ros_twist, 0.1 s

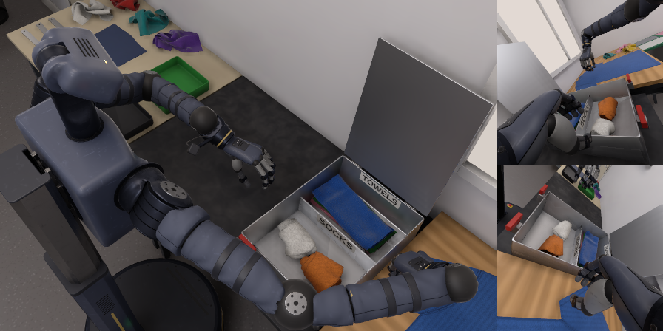R 416 -645 1013, 4 -9 -100, 33 94 -7, 24, tips 15 27 124, 21 67 125, 4 66 125, -13 67 122, -27 69 109. L 359 -206 1031, -3 -45 -89, -40 82 -40, 41, tips 15 -19 124, 21 -74 125, 4 -75 125, -12 -75 122, -28 -77 109. Base. Camera -145 -738 2062, 41 45 -79, 73 -68 -1

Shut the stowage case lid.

right_twist: {linear: {x: 0.000, y: 0.000, z: 0.000}, angular: {x: 0.00, y: 0.00, z: 0.00}}
right_gripper: {position: 0.024}
right_thumb: {thumb_x: 0.000, thumb_y: 0.000, thumb_z: 0.000}
right_index: {index_x: 0.000, index_y: 0.000, index_z: 0.000}
right_middle: {middle_x: 0.000, middle_y: 0.000, middle_z: 0.000}
right_ring: {ring_x: 0.000, ring_y: 0.000, ring_z: 0.000}
right_little: {little_x: 0.000, little_y: 0.000, little_z: 0.000}
left_twist: {linear: {x: 0.111, y: 0.035, z: 0.058}, angular: {x: -0.31, y: 0.24, z: 0.40}}
left_gripper: {position: 0.041}
left_thumb: {thumb_x: 0.000, thumb_y: 0.000, thumb_z: 0.000}
left_index: {index_x: 0.000, index_y: 0.000, index_z: 0.000}
left_middle: {middle_x: 0.000, middle_y: 0.000, middle_z: 0.000}
left_ring: {ring_x: 0.000, ring_y: 0.000, ring_z: 0.000}
left_little: {little_x: 0.000, little_y: 0.000, little_z: 0.000}
cmd_vel: {linear: {x: 0.000, y: 0.000}, angular: {z: 0.00}}
